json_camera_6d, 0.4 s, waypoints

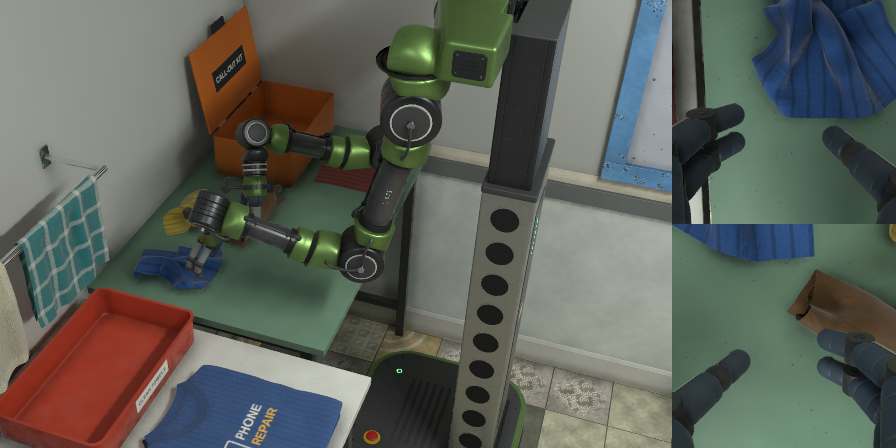R -215 -3 2170, -15 75 64, -25 -65 71, 48, tips 0 -34 145, 12 32 147, -12 32 147. L -313 87 2048, -32 68 66, 44 -51 74, 56, tips 0 37 146, 12 -37 147, -12 -36 147. Base. Camera 1401, 1 -80 -60
{"right": {"position": [-0.215, -0.003, 2.170], "rotation": [-0.957, 0.056, -0.286, -0.252, -0.654, 0.713], "gripper": 0.048, "thumb": [0.000, -0.034, 0.145], "index": [0.012, 0.032, 0.147], "middle": [-0.012, 0.032, 0.147]}, "left": {"position": [-0.313, 0.087, 2.048], "rotation": [-0.836, -0.532, 0.134, 0.442, -0.510, 0.738], "gripper": 0.056, "thumb": [0.000, 0.037, 0.146], "index": [0.012, -0.037, 0.147], "middle": [-0.012, -0.036, 0.147]}, "base": [0.000, 0.000, 0.000]}

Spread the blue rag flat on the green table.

{"right": {"position": [-0.279, 0.022, 2.170], "rotation": [-0.959, 0.072, -0.273, -0.254, -0.642, 0.723], "gripper": 0.049, "thumb": [0.000, -0.034, 0.146], "index": [0.012, 0.032, 0.146], "middle": [-0.012, 0.032, 0.146]}, "left": {"position": [-0.356, 0.099, 2.059], "rotation": [-0.851, -0.456, 0.260, 0.487, -0.501, 0.716], "gripper": 0.056, "thumb": [0.000, 0.037, 0.146], "index": [0.012, -0.036, 0.147], "middle": [-0.012, -0.036, 0.147]}, "base": [0.000, 0.000, 0.000]}
